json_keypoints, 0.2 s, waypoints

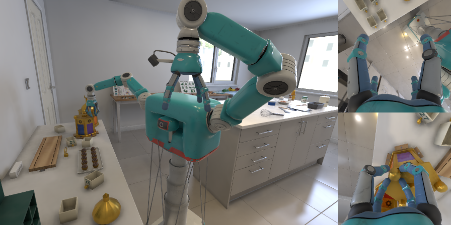R 229 -736 173, -1 0 -100, 70 -72 0, 33, tips 0 -23 123, 23 0 123, 0 23 123, -23 0 123. L 378 318 483, 0 0 -100, 0 -100 0, 126, tips 0 73 123, 73 0 123, 0 -73 123, -73 0 123. Base. Camera 731 604 577, -69 -67 -27, -70 71 4
{"right": {"points": [229.8, -735.4, 293.5, 210.6, -716.9, 173.6, 247.2, -754.5, 173.4], "thumb": [0.0, -23.2, 123.0], "index": [23.1, 0.0, 123.2], "middle": [0.0, 22.7, 122.8], "ring": [-23.1, 0.0, 123.0]}, "left": {"points": [377.6, 318.1, 603.3, 377.7, 244.7, 483.5, 377.3, 390.8, 483.1], "thumb": [0.0, 72.7, 123.1], "index": [72.8, 0.0, 123.1], "middle": [0.0, -72.8, 123.1], "ring": [-72.8, 0.0, 123.1]}, "base": [0.0, 0.0, 0.000]}

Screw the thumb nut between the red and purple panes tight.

{"right": {"points": [230.5, -735.5, 293.3, 214.9, -719.7, 173.4, 244.2, -751.7, 173.2], "thumb": [0.0, -18.3, 123.0], "index": [18.2, 0.0, 123.2], "middle": [0.0, 18.8, 122.8], "ring": [-18.2, 0.0, 123.0]}, "left": {"points": [377.6, 318.0, 603.4, 377.7, 244.6, 483.6, 377.3, 390.7, 483.2]}, "base": [0.2, 0.0, 0.000]}
